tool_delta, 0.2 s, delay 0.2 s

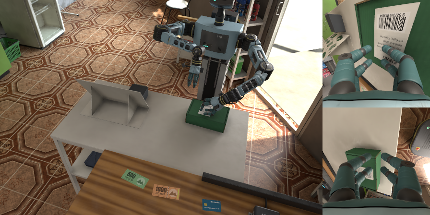R 223 1007 1298, -12 94 -32, 34 34 88, 20, tips 19 -18 131, 19 18 131, -19 18 131, -19 -18 131. L 288 1067 1124, -63 74 23, 69 67 -27, 21, tips 19 20 131, 19 -17 131, -19 -17 131, -19 19 131. Base. Camera 2022, 1 68 73, 100 -2 0

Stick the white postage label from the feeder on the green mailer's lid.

R499499500t500500500i500501500m500500500r500500499 L521493483476501499512t500506498i500506496m500506496r500503497 B500500500
